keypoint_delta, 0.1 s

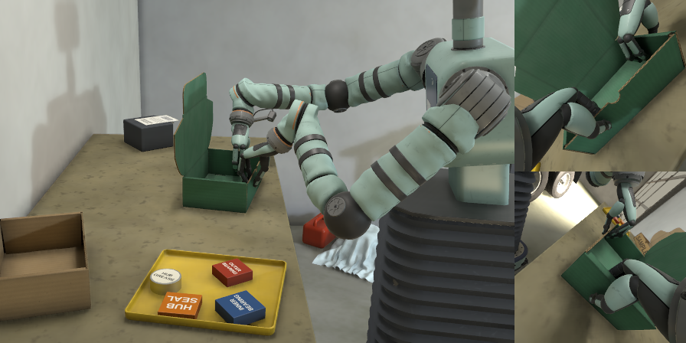R -27 508 1446, -1 100 -1, -18 -1 -98, 3, tips 12 30 103, 18 46 105, 4 46 104. L 5 487 1286, -8 100 2, 98 8 -18, 0, tips 14 -33 104, 17 -42 106, 5 -43 104. Base. Camera 537, 1 34 94, 100 -4 0

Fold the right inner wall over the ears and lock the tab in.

R500512499500501497502501506t505530483i498479488m500490495 L499504500502501499502501499t504475487i499517492m499509495 B500500500
